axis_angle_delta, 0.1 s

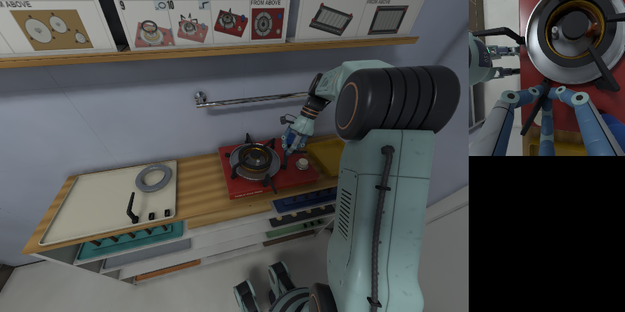R 415 -210 135, -11 37 -92, 73 -60 -32, 4, tips 0 -13 147, 6 5 144, -7 5 144. Base. Head -23 45. Camera 58 179 584, 65 -27 -71, -39 -92 0

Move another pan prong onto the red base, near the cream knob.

position: -0.1 0.2 -0.2; gripper: 0.1; thumb: 0.0 2.1 -1.3; index: -0.3 -1.4 -0.5; middle: 0.4 -1.3 -0.5
base: 0.0 0.0 0.0
head: 0.1 0.0
